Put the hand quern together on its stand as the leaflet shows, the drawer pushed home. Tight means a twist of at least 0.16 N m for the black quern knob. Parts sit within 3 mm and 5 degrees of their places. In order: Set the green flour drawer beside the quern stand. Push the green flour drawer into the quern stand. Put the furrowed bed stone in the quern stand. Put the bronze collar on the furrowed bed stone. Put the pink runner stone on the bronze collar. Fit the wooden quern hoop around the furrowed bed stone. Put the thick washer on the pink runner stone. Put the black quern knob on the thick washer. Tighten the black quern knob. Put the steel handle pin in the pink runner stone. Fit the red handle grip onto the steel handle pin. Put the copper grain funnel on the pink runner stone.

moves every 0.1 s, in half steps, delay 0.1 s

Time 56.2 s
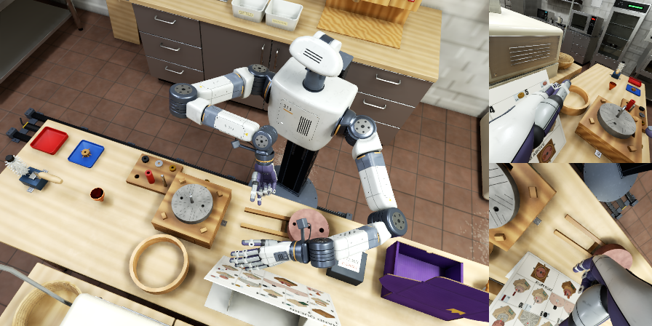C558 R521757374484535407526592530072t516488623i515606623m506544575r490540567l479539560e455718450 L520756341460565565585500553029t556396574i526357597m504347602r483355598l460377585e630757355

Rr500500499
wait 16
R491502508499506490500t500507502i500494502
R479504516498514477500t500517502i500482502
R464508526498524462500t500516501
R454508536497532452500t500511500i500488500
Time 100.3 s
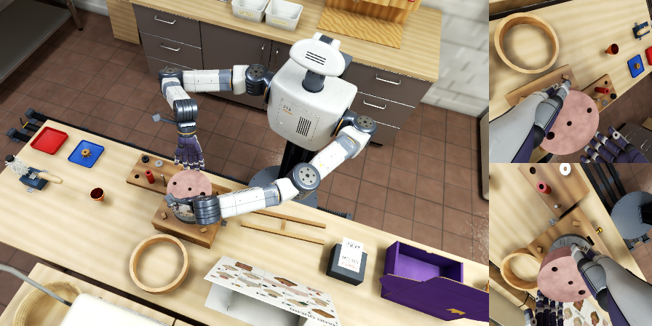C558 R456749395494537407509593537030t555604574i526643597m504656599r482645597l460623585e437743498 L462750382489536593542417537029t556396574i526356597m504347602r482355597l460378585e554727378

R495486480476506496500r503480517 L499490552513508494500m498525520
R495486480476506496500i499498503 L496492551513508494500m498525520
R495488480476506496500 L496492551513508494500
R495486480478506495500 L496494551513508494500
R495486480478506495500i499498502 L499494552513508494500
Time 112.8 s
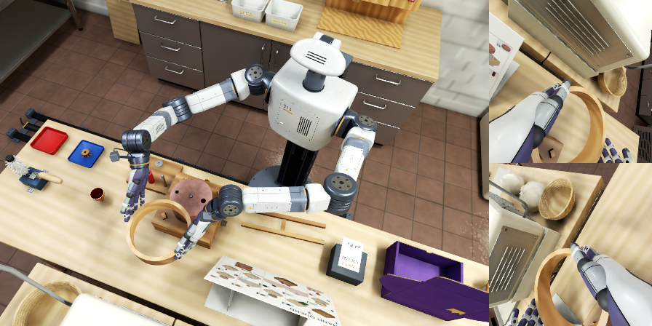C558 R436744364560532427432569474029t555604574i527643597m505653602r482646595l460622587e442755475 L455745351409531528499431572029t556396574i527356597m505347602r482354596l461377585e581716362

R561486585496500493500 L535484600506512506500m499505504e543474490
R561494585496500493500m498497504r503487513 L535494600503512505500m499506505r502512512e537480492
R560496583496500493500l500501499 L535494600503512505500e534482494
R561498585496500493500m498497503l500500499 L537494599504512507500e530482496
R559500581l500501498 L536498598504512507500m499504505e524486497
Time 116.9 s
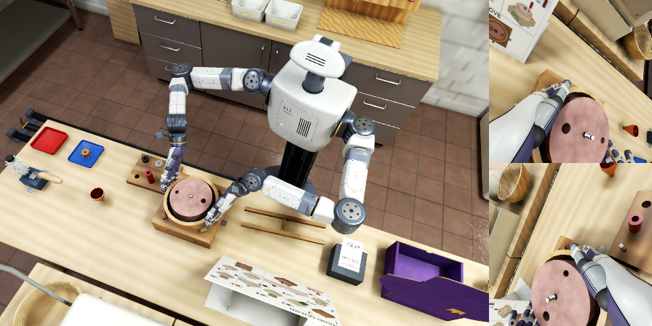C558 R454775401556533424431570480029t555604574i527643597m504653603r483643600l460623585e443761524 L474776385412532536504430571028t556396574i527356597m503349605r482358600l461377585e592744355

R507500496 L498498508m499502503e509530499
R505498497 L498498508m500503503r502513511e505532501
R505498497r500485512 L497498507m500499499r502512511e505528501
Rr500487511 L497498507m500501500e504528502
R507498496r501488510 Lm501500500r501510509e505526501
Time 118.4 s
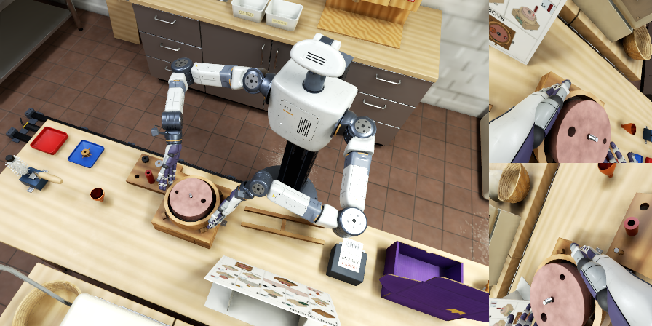C558 R451775403557530424434571478029t555604574i527643597m504653602r484634608l460623585e444758528 L477775383412529539507429570029t556396574i527356597m504347602r483364607l461377585e597757355

R498498501r499509492 L502498499r499498497
R498488504497500502500r499507493 L508486498498500501500r499494494
R496476509495500503500 L516468495495500503500r499493493
R493458516492500507500 L529448490495500503500r500494494
R491448520491500508500 L545442482497502499500
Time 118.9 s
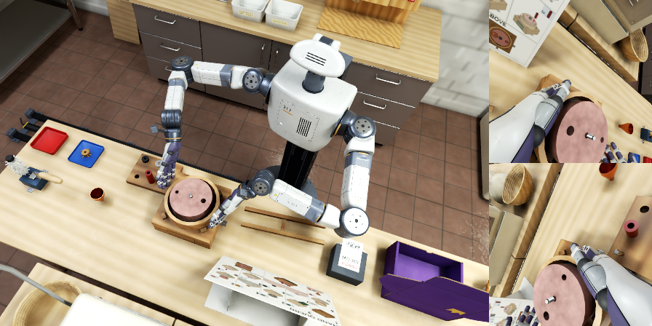C558 R450771405557529423432569476029t555604574i527643597m504653602r482645598l460623585e444755530 L480770382412528538509430571029t556396574i527356597m505347602r482356599l461377585e600755354

R492452517491500505500 L565466468515504482500e554458486
R496468512493500504500 L578502459533504466500e563464488
R498482504 L583524452546504456500
R498494501 L583530452549506454500
L576528456546508456500
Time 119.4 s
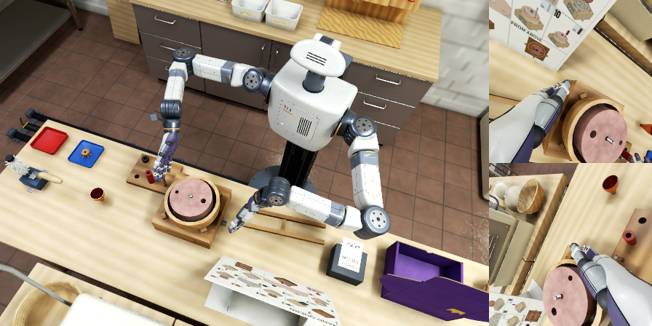C558 R449763408556527421430565472029t555604574i527643597m504653602r482645597l460623585e445750534 L500769372423539550489414550029t556396574i527356597m505347602r482355597l461377585e614748352

L569524463540506462500
L553520472531504470500
L535514481521504480500
L516508492510504489500
hold
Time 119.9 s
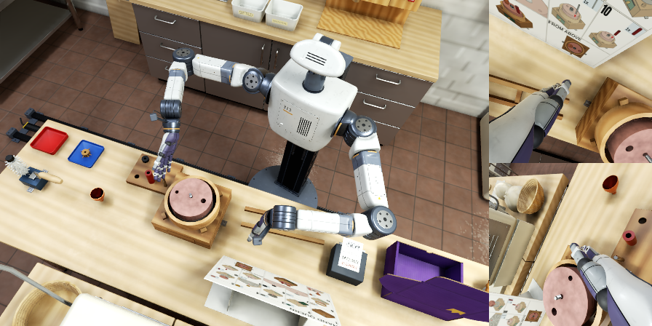C558 R449763408556527421430566472029t555604574i527643597m504653602r482645597l460623585e445750534 L512774366434542563470409529029t556396574i527356597m505347602r482355597l461377585e616749352

L500500500
hold
E498500
E484500
E462500
E445500
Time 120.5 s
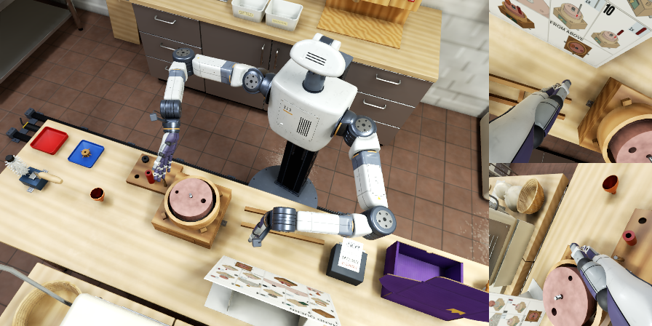C558 R449763408556527421430566472029t555604574i527643597m504653602r482645597l460623585e445750534 L512774366435542563470409529029t556396574i527356597m505347602r482355597l461377585e616748352

E447500
hold
hold
hold
hold
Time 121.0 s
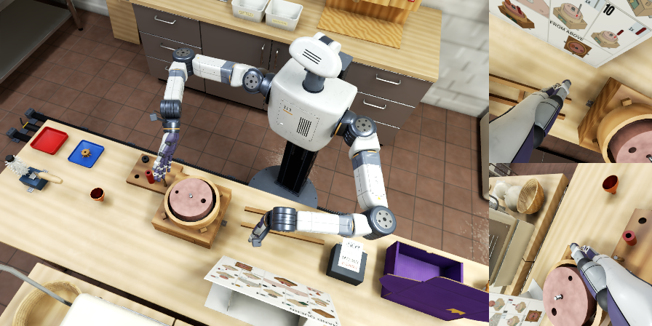C558 R449763408556527421430566472029t555604574i527643597m504653602r482645597l460623585e445750534 L512774366435542563470409529029t556396574i527356597m505347602r482355597l461377585e616748352

hold
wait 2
Rt502499501i499499502m500499501
Rt518483510i496492509m500483514r500493507l500499501
Rt522455528i492479519m500436523r502459523l502481514
Rt503427543i490472521m501401494r505413509l509444517
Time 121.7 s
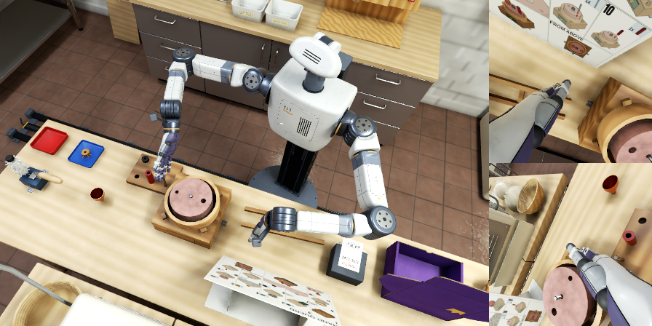C558 R449763408556527421430566472029t571588585i523635606m504629620r483632609l461619589e445750534 L512774366435542563470409529029t556396574i527356597m505347602r482355597l461377585e616748352

Rt461411540i492471517m502414459r507407465l517422488
Rt445427523m503456454r506441446l515439461
Rt453454505i499491504l513475460
Rt474479497m500498493
Rt490492498m500500495l501500495
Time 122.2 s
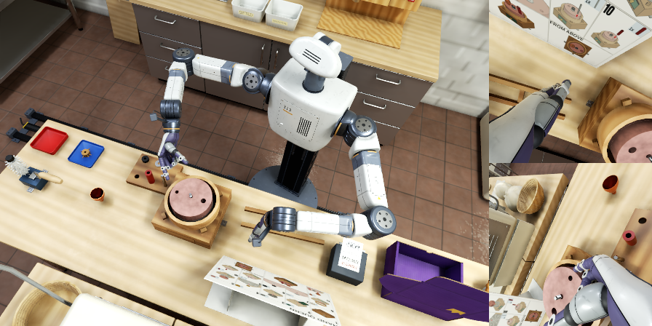C558 R449763408556527421430566472069t519490624i515606623m506543578r490540567l478539561e445750534 L512774366434542563470409529029t556396574i527356597m505347602r482355597l461377585e616748352

Rt496497499l501500498
R496504504503502503500t499511501i500489502
R489514517507506507500i500488502
R479528532513514516500t500513501i500487501
R469544548520522523500t500511500i500489500
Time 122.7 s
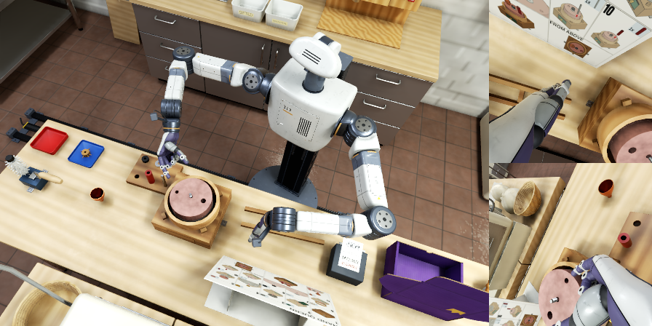C558 R446766411551533420425563479054t515500625i515593626m506543574r490540566l479539560e446746537 L512774366435542563470409529029t556396574i527356597m505347602r482355597l461377585e616748352

R463556559525528528500t500512500i500489500
R459562566528530534500t500503500i500501500
R457564565528530534500t500513499i500488499m500500499r500500499l500500499
R457566565530530533500t500502500i500497500m501500500r500500499l501500500
R454568565530532533500t500503500m500500501r500501500l501500500
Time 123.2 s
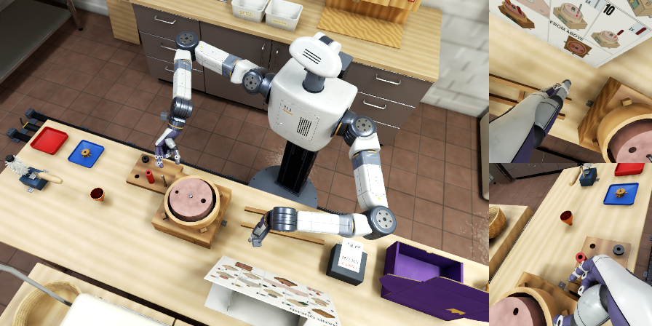C558 R435783427517561423410541512032t515514624i515579625m506543574r490540566l479539559e449736543 L512774366434542563470409529029t556396574i527356597m505347602r482355597l461377585e616748352

R454566565529532536500t500499500i500501500m500500501r500500501
R456566563528532534500
R460564559527530533500
R464558552525526528500
R473544538518520521500
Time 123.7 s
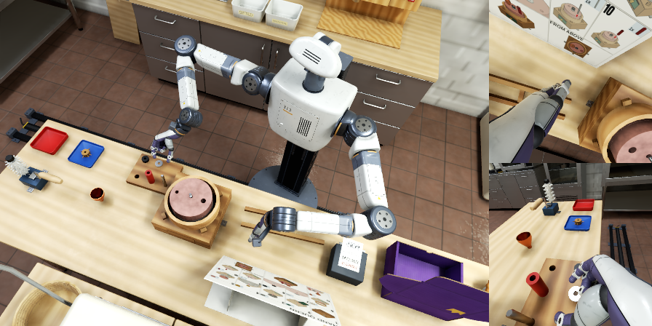C558 R422799443479577440410508542034t515513624i515580625m506543575r490540566l479539559e448743541 L512774366434542563470409529029t556396574i527356597m505347602r482355597l461377585e616748352

R481528524513514513500
hold
R500504503
hold
hold
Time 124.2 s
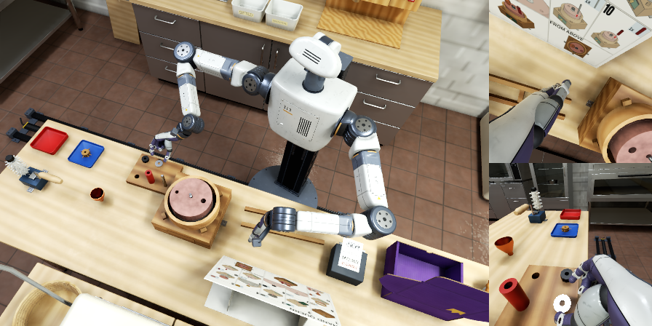C558 R420803446471579446412500548034t515513624i515580625m506543575r490540566l479539559e448747540 L512774366434542563470409529029t556396574i527356597m505347602r482355597l461377585e616748352

R497520494
R493538490501500501500
R493548487
R493540487
R496526493
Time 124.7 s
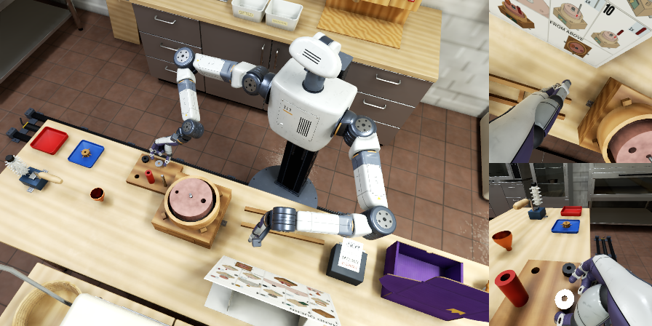C558 R419811444470579446412499548034t515513624i515580625m506543575r490540566l479539559e447754537 L512774366435542563470409529029t556396574i527356597m505347602r482355597l461377585e616748352

R499510499
Rt499500500
Rt498500500
Rt498505500i499495500
Ri500495500
hold
Rt499504500i500495500
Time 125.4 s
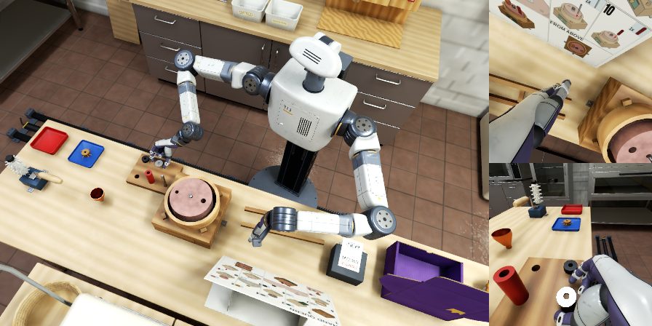C558 R418812444470579446412499548029t516516624i515577625m506543575r490540566l479539559e447755537 L512774366434542563470409529029t556396574i527356597m505347602r482355597l461377585e616748352

Rt499504500i500495500
Ri500495500
Rt499504500i500495500
Rt498505500i499495500
Ri499494500
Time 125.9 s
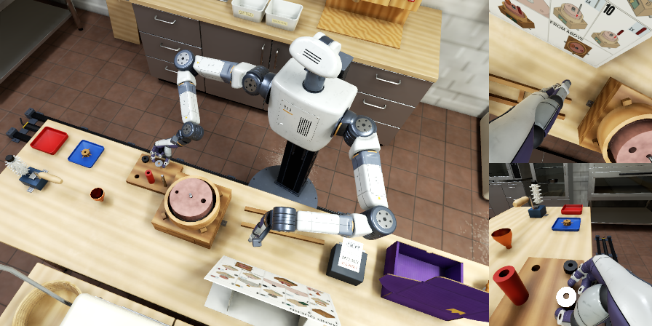C558 R418812444470579446412499548023t517520625i515572626m506543575r490540566l479539559e447755537 L512774366434542563470409529029t556396574i527356597m505347602r482355597l461377585e616748352

Rt498505500i499494500
Rt499506500i500493500
Ri500492499
Rt499502499i500495499
Rt499506499i501492498m500500499r500500499l500500499
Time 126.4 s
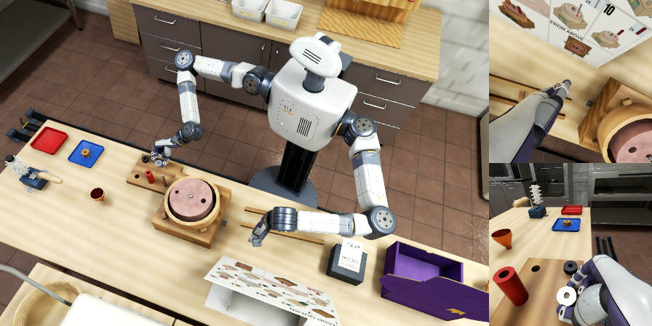C558 R418811444470579446412499548017t516524625i515568626m506543575r490540566l479539559e447755537 L512774366434542563470409529029t556396574i527356597m505347602r482355597l461377585e616748352

Rt500510498i502488497m500500497r500500497l500500497
Rt500510498
R501502499i501489497m500500497r500500497
R501486499t499510498m500500497r500500497l501500498
R503464494500498500500
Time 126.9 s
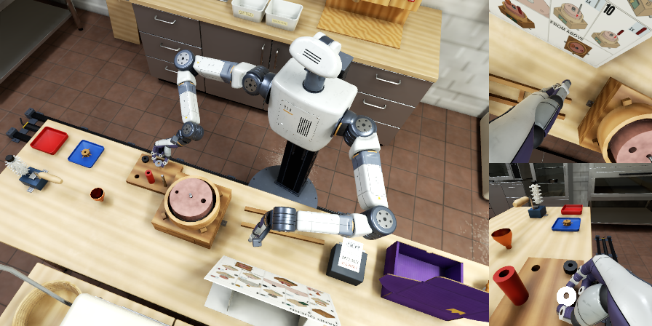C558 R418812444470579446412499548016t516524625i515566626m506544571r490540563l479539557e447755537 L512774366434542563470409529029t556396574i527356597m505347602r482355597l461377585e616748352

R516438479500494500500t500509498i501491498m500500497r500500497l500500498
R530424459500488500500t501506499i501494499m500500497r500500497l500500498
R544422442500484500500m500500497r500501498l500501499
R548426435500482500500m500500499r499502500
R553432431500480500500e486544441
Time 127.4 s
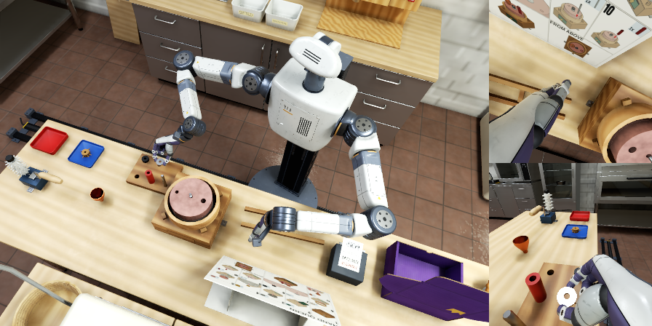C558 R425795435475579444408499540016t515524625i515567626m507544567r491540559l479540554e446759532 L512774366434542563470409529029t556396574i527356597m505347602r482355597l461377585e616748352

R554436427500480500500e483544429
R557440424500480500500
R557444424499478499500
R558448423499478499500
R558450420500478500500
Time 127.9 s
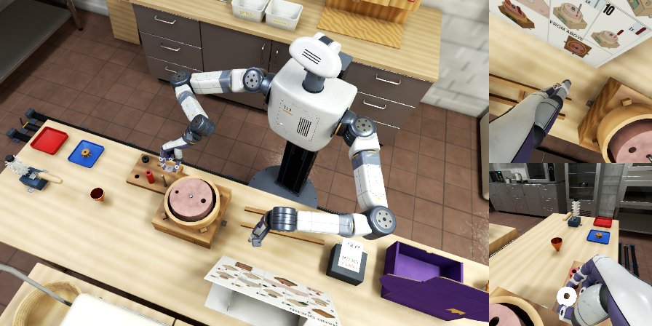C558 R440779416486579440403500523016t515524625i515567626m507544567r490541560l479540554e443769509 L512774366435542563470409529029t556396574i527356597m505347602r482355597l461377585e616748352

R560458418500478500500e499514397
R563462416499476501500e503506398
R564474417499476501500e509506407
R558488423500478500500e513508419
R540510446499484499500
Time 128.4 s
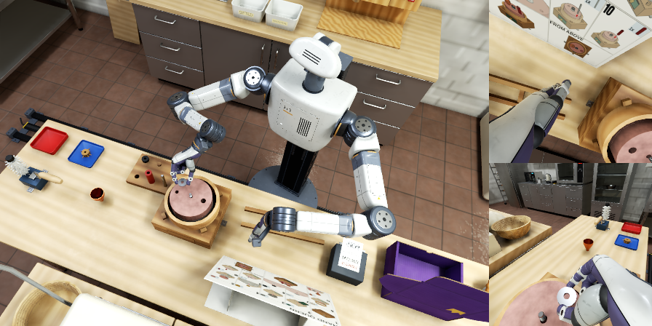C558 R456770395498579439400499503016t515524625i515567626m507544567r490541560l479540554e444772484 L512774366435542563470409529029t556396574i527356597m505347602r482355597l461377585e616749352

R521526473
R507522493
R500508500500500500500
hold
R500500500
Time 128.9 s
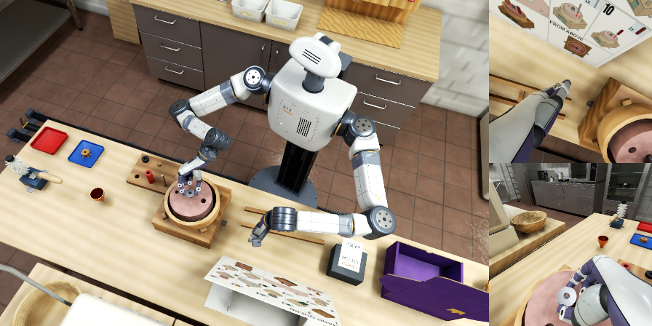C558 R460774390501579439400500497016t515524625i515567626m507544567r490541560l479540554e446774482 L512774366435542563470409529029t556396574i527356597m505347602r482355597l461377585e616749352

hold
R500502500499500501500
R500504500
R500506500499500501500
R500508500t502506499m500500501l500500501
R500510500
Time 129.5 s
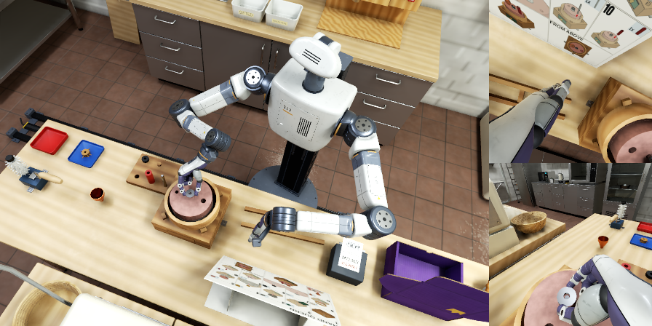C558 R460775390501578438400499498016t516524625i515567626m507544567r490541560l479540554e446775483 L512774366434542563470409529029t556396574i527356597m505347602r482355597l461377585e616749352

R500512500
hold
hold
hold
R501506501
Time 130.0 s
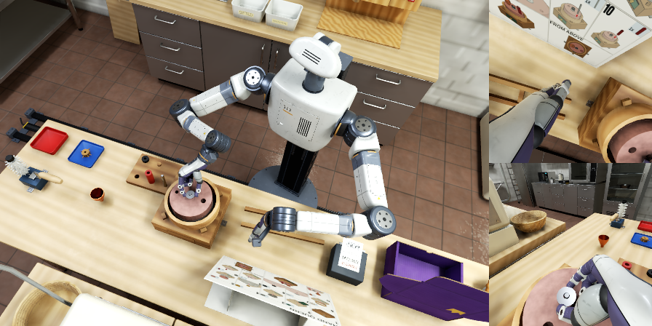C558 R460776390501578438400499497016t517524625i515567626m507544568r490541560l478540555e446775484 L512774366434542563470409529029t556396574i527356597m505347602r482355597l461377585e616749352

R500512503
R499516501
R500512500
hold
hold
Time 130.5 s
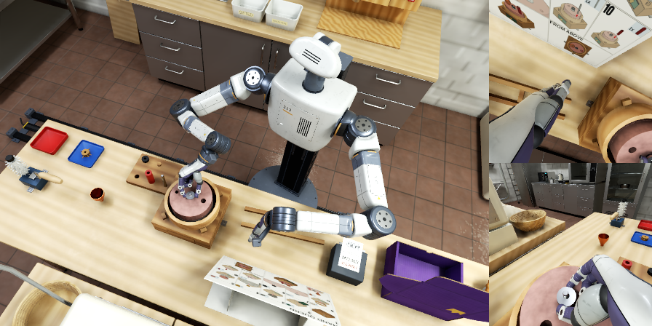C558 R460779390500578438400499498016t517524625i515567626m507544568r490541560l478540555e446776485 L512774366434542563470409529029t556396574i527356597m505347602r482355597l461377585e616749352

R501504499t500507498
Rt500508498i501492498m500500499l501500499
Rt500506499i500493499r500500499l500500499
R500504500t500502500i500498500m500500499
R500502500t500498500i500501500m500500501r500500501l500500501
R500502503t500497500i500503500m500500501r500500501
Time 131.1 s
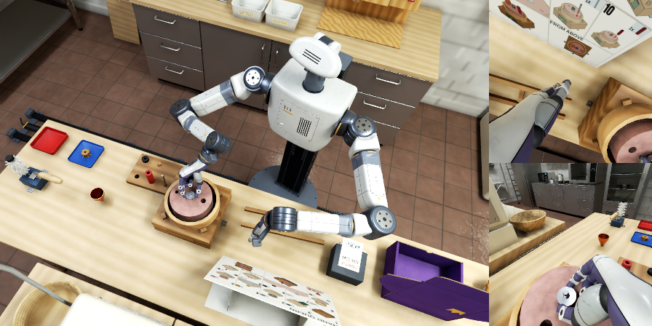C558 R460779390500578438400498498017t517523625i515567626m507544567r490541560l478540554e446776485 L512774366434542563470409529029t556396574i527356597m505347602r482355597l461377585e616749352

R500498503t500495500i500506500
R500486506t499488500i500515499m500500502r500500502l500500502
R499472513500498500500t499491500i500514499m500499503r500499503l501499503
R491452525501490504500t499497500i500506499m500500505e481468524
R480442539503478509500i500499500m500500504r500499503l501499502
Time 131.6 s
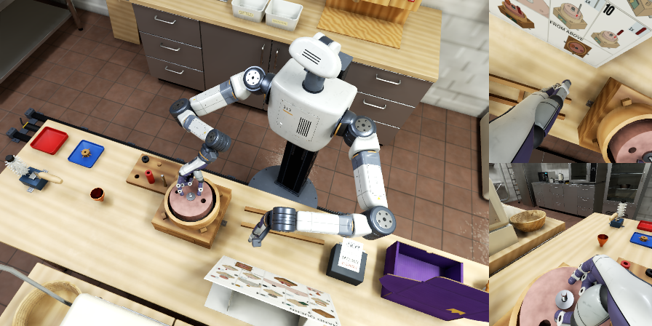C558 R460775392501578438400499496034t516513625i515582625m507543570r490541563l478540557e445773487 L512774366434542563470409529029t556396574i527356597m505347602r482355597l461377585e616749352

R459460552506458514500m500501503r500500502
R442490558508438520500r500500502l500500501
R429510562511426526500l500500501
R432514559510424527500
R437516553507430524500
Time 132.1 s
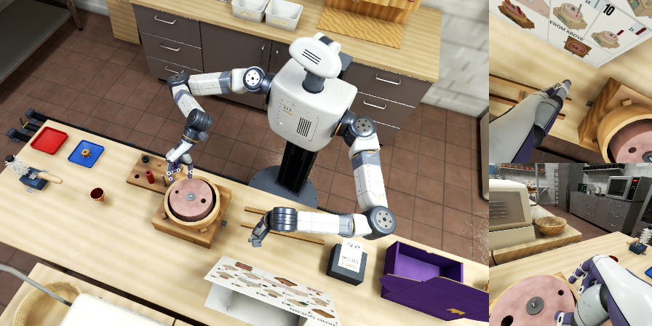C558 R448770406515584448414485452032t515515625i515579626m507544574r490540566l478539559e442757523 L512774366435542563470409529029t556396574i527356597m505347602r482355597l461377585e616749352

R443520548507436521500
R446522545507442518500
R447524544507446518500
R449524542506448520500
R450526541506446520500
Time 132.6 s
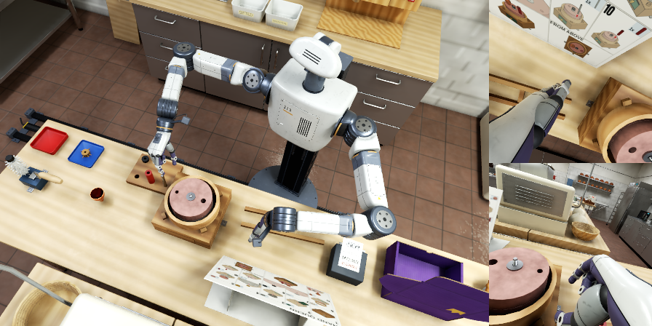C558 R435776418523591464454478414032t515515625i515579626m507544574r490540566l478539559e447743538 L512774366434542563470409529029t556396574i527356597m505347602r482355597l461377585e616749352

R449530542508442520500
R449532545507436521500
R446540551508432523500
R440546553510426527500
R437554556510424527500e481548438
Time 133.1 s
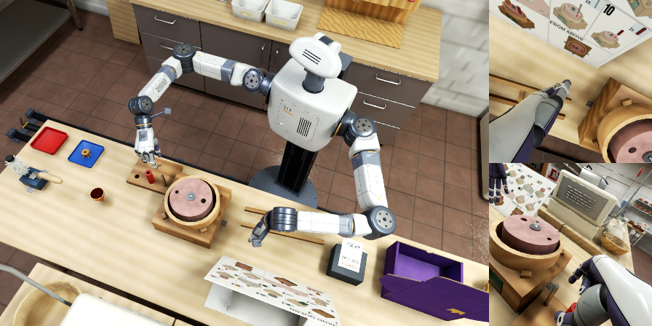C558 R421784431520596482509480402032t515514625i515579626m507544574r490540566l478539559e444751533 L512774366434542563470409529029t556396574i527356597m505347602r482355597l461377585e616749352

R439560558511422528500e482542433
R442560555511428526500e483534432
R447556549511434523500e489526438
R459544538510450518500
R473532527507466516500
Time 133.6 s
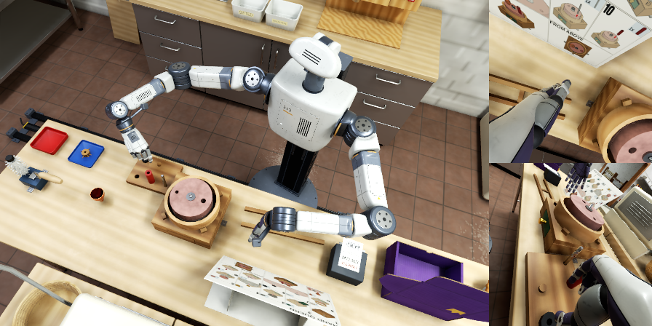C558 R406798445505600497567495426032t515514625i515579626m507544574r490540566l478539559e441758517 L512774366434542563470409529029t556396574i527356597m505347602r482355597l461377585e616748352

R487516513504482510500
hold
hold
R500500500
R500504500501500499500
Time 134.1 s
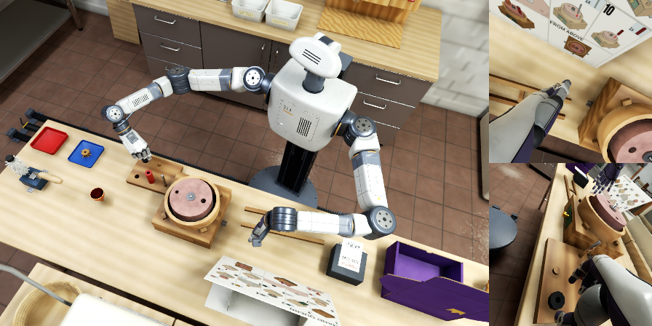C558 R403801447499600500575500434032t515515625i515579626m507544574r490540566l478539559e441759516 L512774366434542563470409529029t556396574i527356597m505347602r482355597l461377585e616749352

R500520500501492499500
R500538500500486500500
R500546500500486500500
R499542501500490500500
R500526500
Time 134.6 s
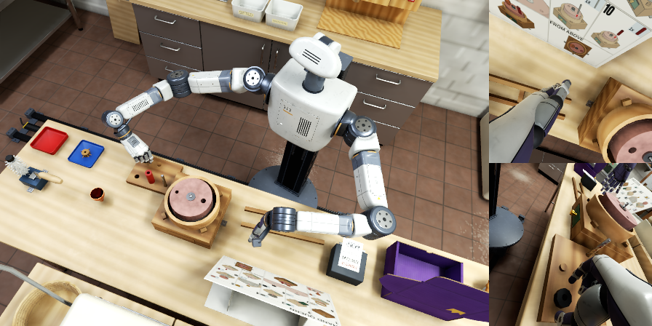C558 R403810448500600500580500440032t515515625i515579626m507544574r490540566l478539559e441762512 L512774366435542563470409529029t556396574i527356597m505347602r482355597l461377585e616749352

R500510500500498500500
R500500500
hold
Rt500505500i500495500
hold
Ri500495500
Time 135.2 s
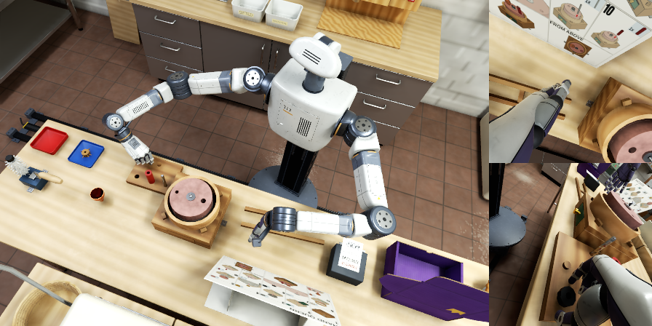C558 R403811447500600500581500441027t515518625i515575626m507544574r490540566l478539559e441762512 L512774366434542563470409529029t556396574i527356597m505347602r482355597l461377585e616749352

Rt500505500i500495500
Ri500495500
Rt500505500i500495500
Rt499505500i499494500
Rt499505500i499494500
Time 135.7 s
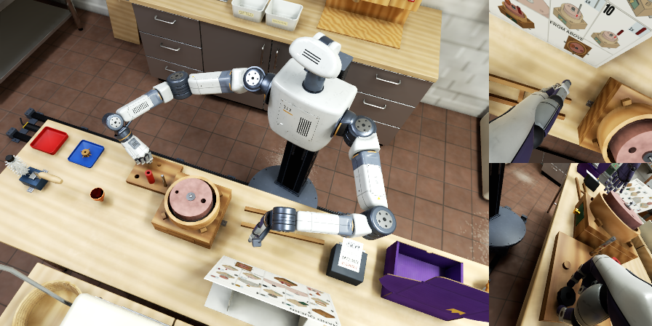C558 R403811448500600500581500441017t515524625i515568626m507544574r490540566l478539559e441762512 L512774366434542563470409529029t556396574i527356597m505347602r482355597l461377585e616749352

Rt500505500i500494500
Rt501505499i501495499
Rt501511497i502489497m500500498r500500498l500500498
Rt502518494i503483494m500500497r500500497l501500497
R500498500i503483494m500500497
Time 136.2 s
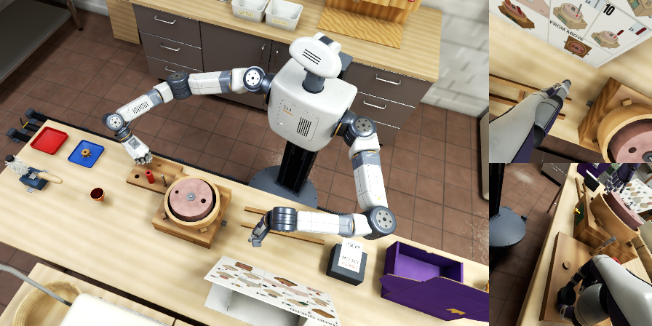C558 R403811448500600500581500441014t515526624i515565626m507544572r490540564l478539558e441762512 L512774366435542563470409529029t556396574i527356597m505347602r482355597l461377585e616749352

R500480500t501519495i502482494m500500497r500500497l501501497
R504460496m500500497r500500497
R523444478m500500497l501501498
R543436458t502519495m500500497r500500497l500500498
R557434441
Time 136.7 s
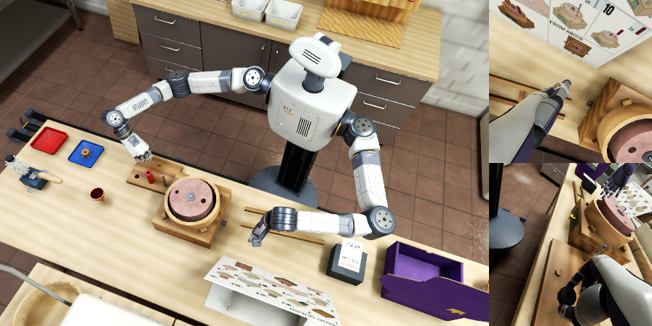C558 R407801443500600500581500441013t515526624i515565625m507544567r490540560l479540554e440760512 L512774366435542563470409529029t556396574i527356597m505347602r482355597l461377585e616749352

R565438433500502500500m500500497r500501497l500500498
R568444430
R570448431499502499500m500500497l500501498e495494472
R570448428
R571450427m500501498r500501499l500501499
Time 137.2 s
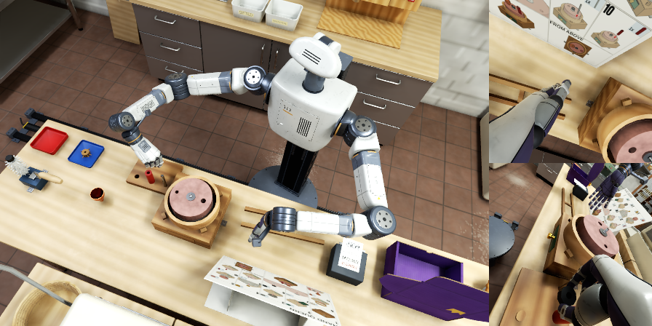C558 R425786426500600500580500440013t515526624i515565625m507544563r490541557l478541551e439759506 L512774366435542563470409529029t556396574i527356597m505347602r482355597l461377585e616749352

R573452425500502500500
R573454425
R573454425r499501499l500501500
R571458427499502499500
R575460425e505488434
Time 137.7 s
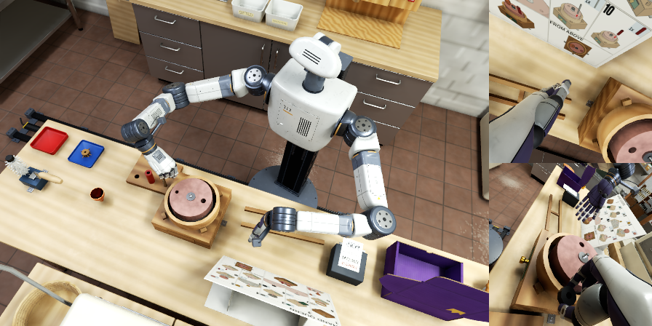C558 R445773405500600500579500439014t515526624i515565625m507545562r490542556l478542551e439759490 L512774366435542563470409529029t556396574i527356597m505347602r482355597l461377585e616749352

R574462427500502500500
R571466427500502500500
R567476431
R547500451
R526518475
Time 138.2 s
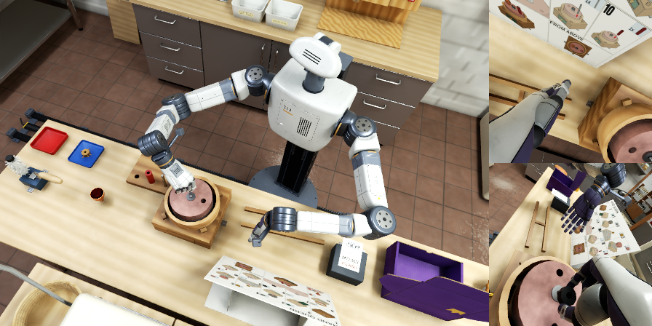C558 R460768389500600500579500438014t515526624i515565625m507545562r490542556l478542551e442756473 L512774366434542563470409529029t556396574i527356597m505347602r482355597l461377585e616749352

R507520493
R501510499
hold
hold
R500504500
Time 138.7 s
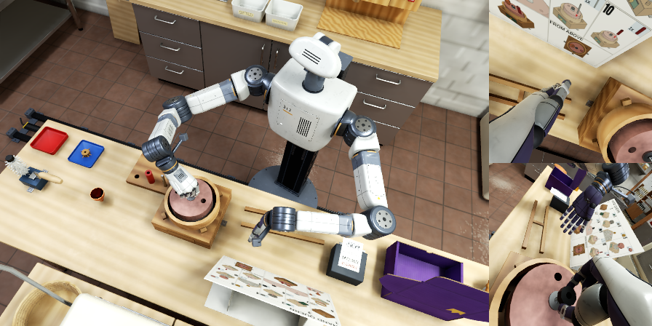C558 R461770388500600500578500438014t515526624i515565625m507545562r490542556l478542551e443758473 L512774366435542563470409529029t556396574i527356597m505347602r482355597l461377585e616749352

R499508501
R499510501
R500510500
R500512500
R500512500
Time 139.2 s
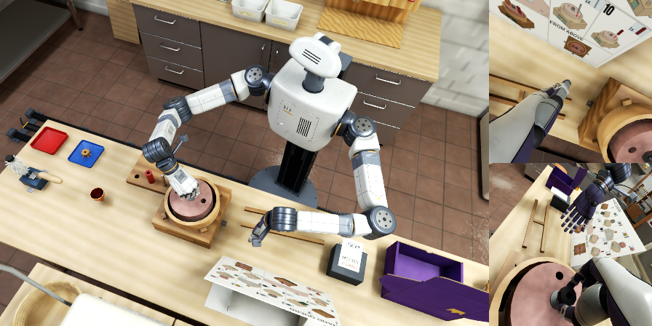C558 R461773388500600500578500438014t515526624i515565625m507545562r490542556l478542551e443759474 L512774366434542563470409529029t556396574i527356597m505347602r482355597l461377585e616749352

hold
hold
hold
R500506500
R500512500500502500500
